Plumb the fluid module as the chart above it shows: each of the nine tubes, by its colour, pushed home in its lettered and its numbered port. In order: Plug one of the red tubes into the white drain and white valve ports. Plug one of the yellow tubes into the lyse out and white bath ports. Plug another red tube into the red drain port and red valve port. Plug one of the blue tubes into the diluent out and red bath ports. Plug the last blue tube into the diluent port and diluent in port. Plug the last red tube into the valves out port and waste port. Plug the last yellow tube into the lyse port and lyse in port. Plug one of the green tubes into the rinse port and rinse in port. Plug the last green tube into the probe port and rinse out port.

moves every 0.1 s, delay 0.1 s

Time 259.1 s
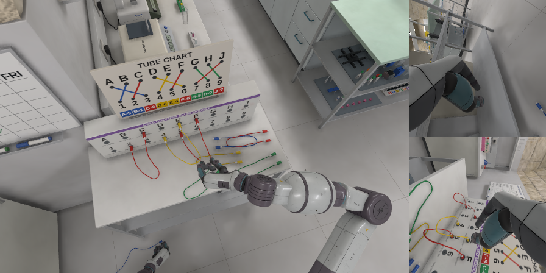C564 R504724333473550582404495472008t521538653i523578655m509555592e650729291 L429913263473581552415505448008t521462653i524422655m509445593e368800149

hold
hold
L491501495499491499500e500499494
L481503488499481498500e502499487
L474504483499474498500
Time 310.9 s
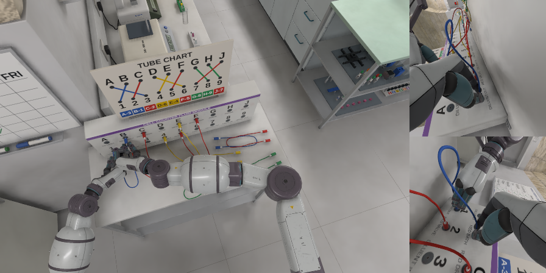C564 R416741360471535589404495471000t522545653i525567655m508554590e568713307 L394764353475534591404505472000t522455653i525432655m509445593e374765188

R499500514t500507498i501492498m500500496 L497500508
R499501514m500500496 L497501508m500500496
L497502508m500500496
hold
hold
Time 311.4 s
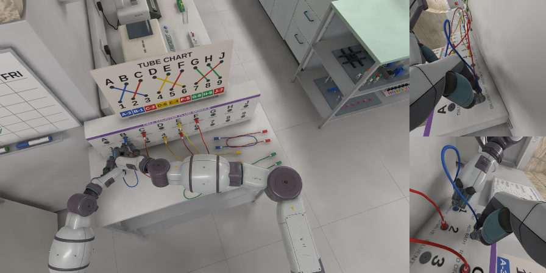C564 R416740361471535589405494471000t523545653i525567656m508554586e568713307 L394763353475535591404505472000t522455653i525433655m509446587e374765189

hold
hold
L499504509
R500504514 L500504509
hold
hold
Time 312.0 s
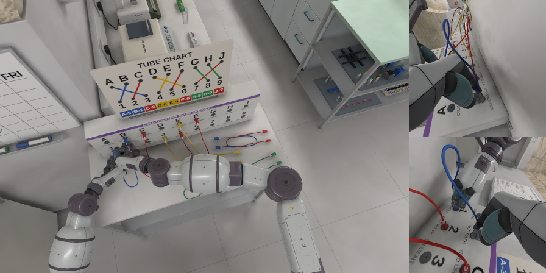C564 R416740361471535589405495471000t523545653i525567656m508554586e568713307 L395764353475535590404505472000t522455653i525433655m509446586e374765189

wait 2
R500504515 L497504510
R500504517 L497505511
R499505519 L496505512
R499506519 L496505513
R500505519 L495504514
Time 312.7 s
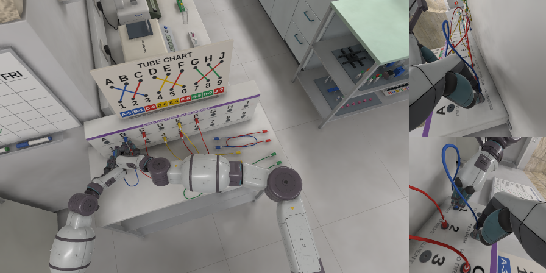C564 R416740362470535589405494471000t523545653i525567656m508554586e568713307 L395764354475535590404505472000t523455653i525433655m509446586e374765190

R500506520 L496504513
R500506520
R500506520 L496506512
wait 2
R499505519 L495505512
R499504518 L494504512
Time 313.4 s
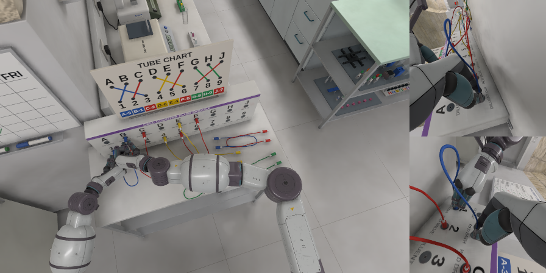C564 R416740362470535589405494470000t523545653i525567656m508554586e568713307 L394764354475534591404505472000t522455653i525433655m509446586e375766191

R501504518 L496504513
R503505519 L498505514
R502507519 L498507513
R501508518 L496509513
R500507518 L495508513
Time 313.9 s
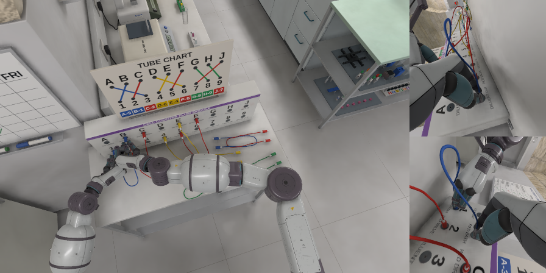C564 R416740362470534589405494470000t523545653i525567656m508554586e568713307 L395764355475534591404505472000t522455653i525433655m509446586e375766191

R500506518 L495507513
L496506513
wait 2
R499503512t499505499i501494498m500501500 L497503508t500494498i501505498
R498501507t499500500i500500499m500501503 L499500504t499499499i500499499m500500503
R499500503t499495500i499508500m500500506 L500499501t499505500i499492500m500500506e497495495
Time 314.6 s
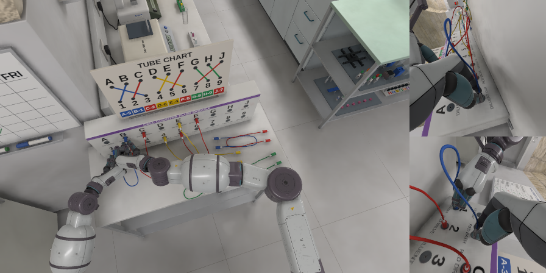C564 R416740362471535589405494471000t522545653i525568656m508554586e568713307 L394764355475535590404505472000t522455653i525433655m509446586e374765191

R502497499t499493500i499510499m500500507 L501496496t499506500i499489500m500499507
R504484491t499492500i499510499e506486499 L504483488t499506500i499489500
R507472480t499496500i499507499e508479499 L507468479i499495500
R512467475t500499500i500503500e514478499 L503453473t500501500
R517478478i500500501e516485500 L500449473
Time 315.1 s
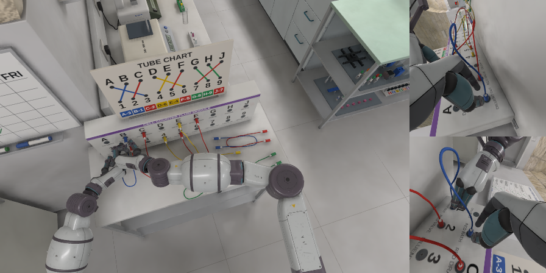C564 R418733357471534589404494471009t521538653i523579654m509554593e571707307 L396755349475534591404505472008t521462653i524421655m509445593e370759184

R524487487e524488500 L497443479500499499500e494485492
R532499493 L501449485499497499500e493477493
R544499499499499500500 L513459494500494499500e494474500
R555500502498498499500 L527473500499491500500
R561500505498498499500 L540489507499489499500
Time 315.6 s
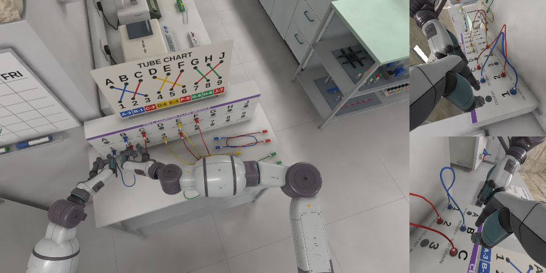C564 R431728351471534589404495471008t521538653i524579655m509554593e584704307 L396732340471535589406506467008t522462653i523422655m509445593e367749181

R562500507498497499500 L543495511499487499500
R560501508498497499500e562491488 L544500513499487498500
R560500508498497499500e561487484 L544500513499487498500
R560500508498498499500e559487481 L544499512500487498500
R561499508498498499500e558487478 L544499512500486499500
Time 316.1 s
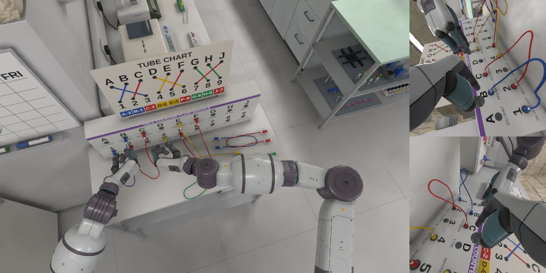C564 R461728353467537587406495466008t521538653i524579655m509554593e615701303 L417729345454538581415507448008t522462653i523422655m509445593e372752197

R561501508498498499500e555485475 L544500512499486499500
R561500508498498499500 L544499513499487499500
R561501508498498499500 L544500513499487499500
R558500507498497499500 L542501512499487499500
R548499506498498499500 L534500510499489499500
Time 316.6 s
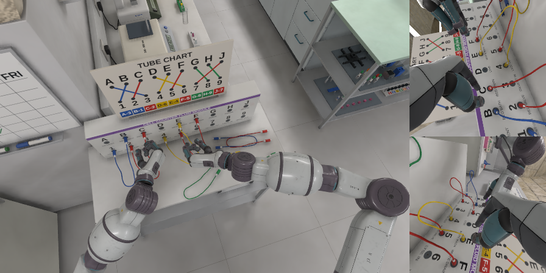C564 R495729356464539584407495462008t521538653i524579655m509554593e647692286 L440728351437540566431509428008t522462653i523422655m509445593e390760227

R536499504498499499500e522478477 L526501508499492499500
R527500503499499499500e516482481 L520501506499493500500
R526501504499499499500e511474480 L519501506499494500500
R526499505e515493485 L520500506499494500500
R526498504e523523491 L519499505499494499500
